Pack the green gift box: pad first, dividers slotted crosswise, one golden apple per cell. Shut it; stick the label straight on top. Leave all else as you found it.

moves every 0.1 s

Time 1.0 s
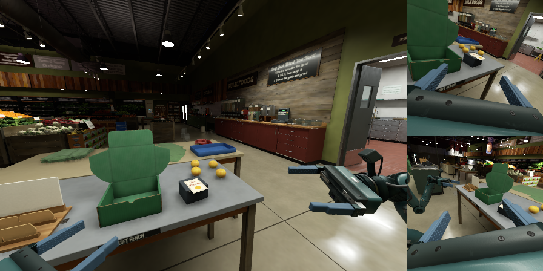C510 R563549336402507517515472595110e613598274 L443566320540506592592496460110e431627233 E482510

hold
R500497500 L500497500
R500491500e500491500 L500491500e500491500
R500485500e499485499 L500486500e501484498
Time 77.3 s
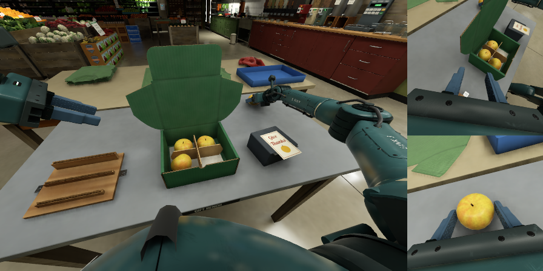C543 R573602434480559579597500524077e593554318 L438550322559567545561500421044e367536235 E487543

hold
R500500500500500500495
hold
R500500500500500500495
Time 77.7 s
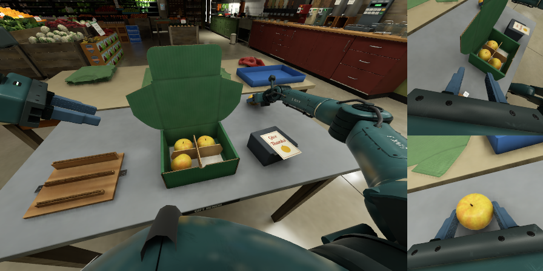C543 R573602434481559579597500524068e593554318 L438550322559567545561500421044e367536235 E487543

hold
hold
R500500500500500500505
R500497499
R500493498
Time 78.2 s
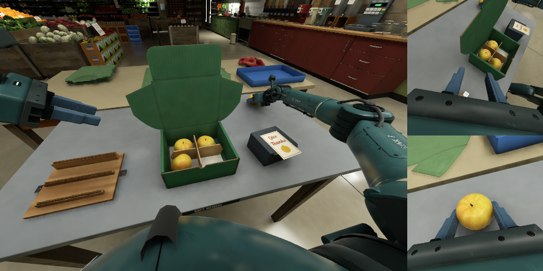C543 R573601434481559578597500524066e593553318 L438550322559567545561500421044e367536235 E487543

R499485493
R498479485498501500500
R495478474496502500500
R492480462495503501500
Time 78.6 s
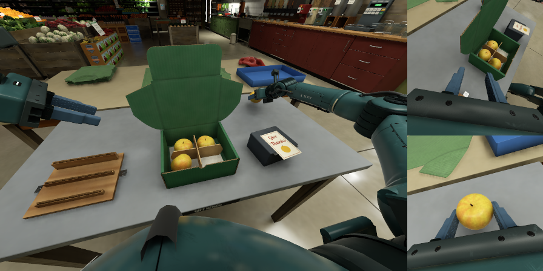C543 R571593426482562577598501522066e601547314 L438550322559567545561500421044e367536235 E487543

R489482455493504501500
R488482452492504501500
R487483451492503502500
R487483451493503502500
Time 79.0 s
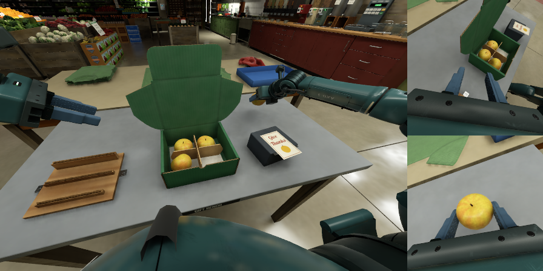C543 R567586407485569571599504516066e613541303 L438550322559567545561500421044e367536235 E487543

R485483451492504501500
R482483452491504501500e510489486
R480484453491504501500
R478484454491504501500
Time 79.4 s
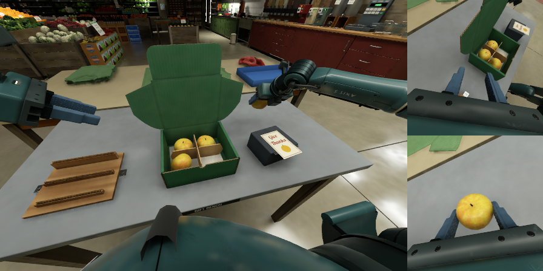C543 R559578384489577563599508508066e618536297 L438550322559567545561500421044e367536235 E487543

R476484454491504501500
R476484454491504501500
R475485454491504502500
R475485454491504502500
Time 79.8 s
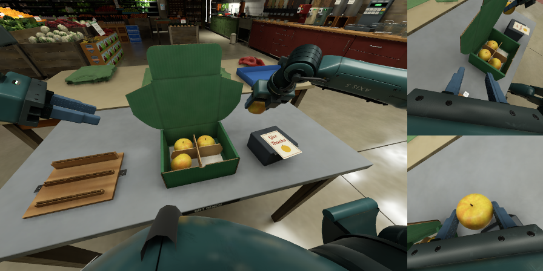C543 R549571364491584553599511501066e618534296 L438550322559567545561500421044e367536235 E487543

R474486455491504501500
R472488456491504501500e488485512
R468494459490504501500e482482517
R463501463490504501500
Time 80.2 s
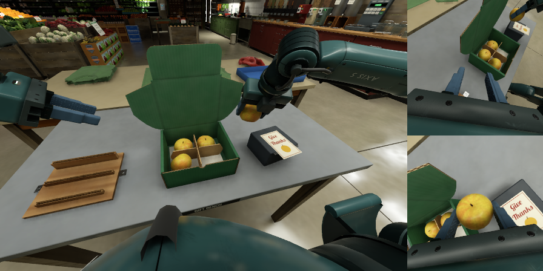C543 R536567346493590543599511492066e614528301 L438550322559567545561500421044e367536235 E487543

R459507466490504501500
R457511468491504501500
R458511470491504502500
R460510472492504502500
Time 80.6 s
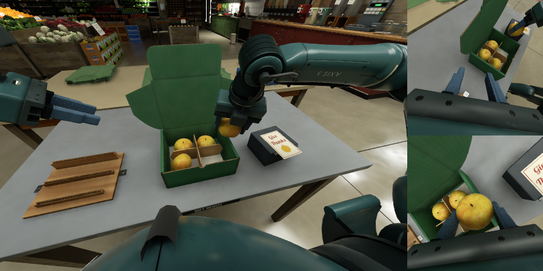C543 R518572332494595531598511484066e599523313 L438550322559567545561500421044e367536235 E487543

R467508477493504501500
R477506483495503501500e476494511
R487503491
R495501497
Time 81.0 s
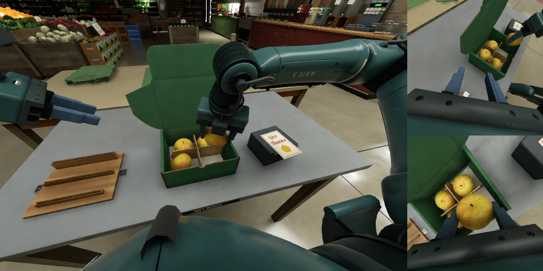C543 R509574326494597525597511480066e588521319 L438550322559567545561500421044e367536235 E487543

hold
hold
hold
R500506500
R500514500
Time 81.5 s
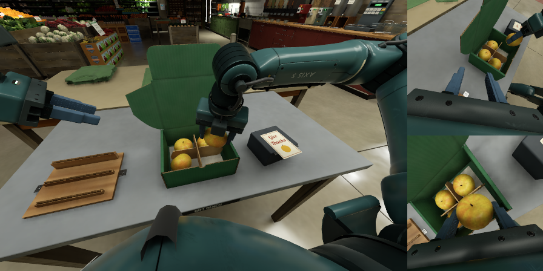C543 R509575326494597525597511480066e588522319 L438550322559567545561500421044e367536235 E487543

R500524500
R499532500
R500535500
R500532500
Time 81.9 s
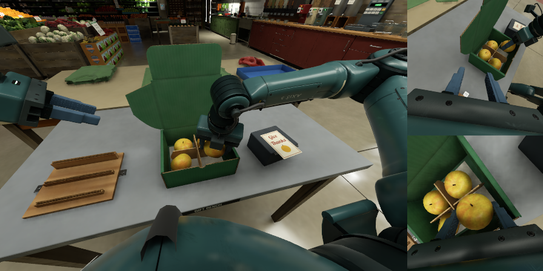C543 R509588326494597525597511480066e587528321 L438550322559567545561500421044e367536235 E487543

R500526500500501500500
R500520499
R500513499
R500507500e499499500
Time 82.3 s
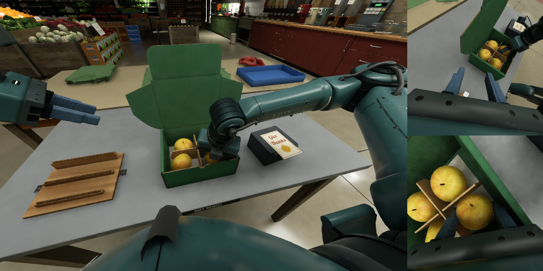C543 R509598325494597525597511480066e586533322 L438550322559567545561500421044e367536235 E487543

Re499498500
hold
hold
hold
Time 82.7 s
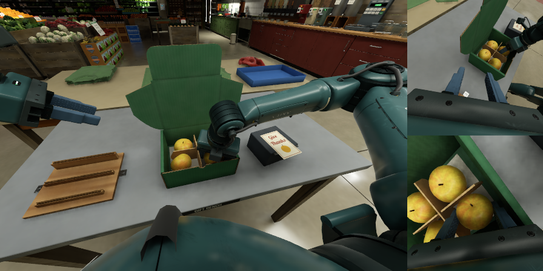C543 R509599326494597525597511480066e586533322 L438550322559567545561500421044e367536235 E487543

R500500500500500500510
R500500500500500500505
hold
hold
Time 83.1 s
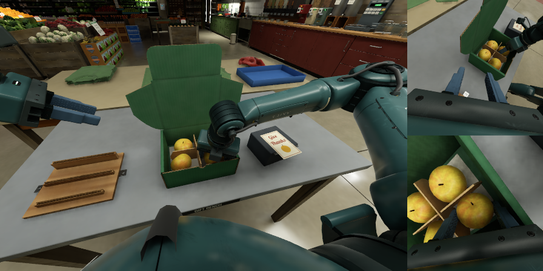C543 R509599326494597525597511480071e586533322 L438550322559567545561500421044e367536235 E487543

hold
R500497500
R500493500
R500487500
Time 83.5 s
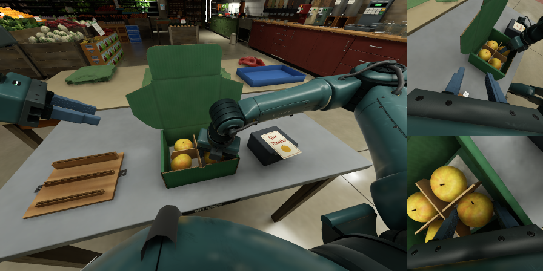C543 R509597326494597525597511480071e586533322 L438550322559567545561500421044e367536235 E487543

R500481499
R500474499
R500469498
R500467498
